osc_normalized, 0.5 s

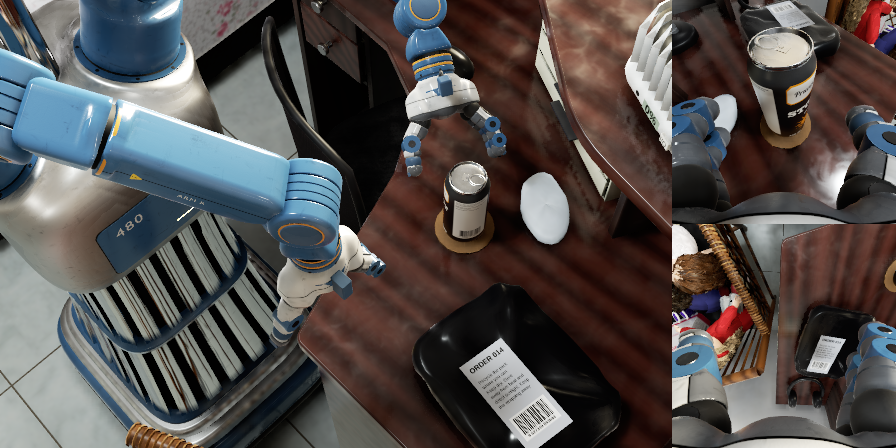R 513 52 288, 0 0 -100, 0 100 0, 115, tips 0 -72 116, 15 70 117, -15 70 117. L 417 385 125, 77 -44 -46, -50 -87 0, 103, tips 0 64 116, 15 -62 118, -15 -62 118. Camera 922 -201 1319, -40 28 -87, 68 73 -8

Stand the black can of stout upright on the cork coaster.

[0.000, 0.000, 0.000, 0.000, 0.000, 0.000, -1.00, 0.000, 0.000, 0.000, 0.000, 0.000, 0.000, 0.000, 0.000, 0.000, -0.248, 0.139, 0.233, 0.000, 0.000, 0.000, -0.83, 0.000, 0.000, 0.000, 0.000, 0.000, 0.000, 0.000, 0.000, 0.000]
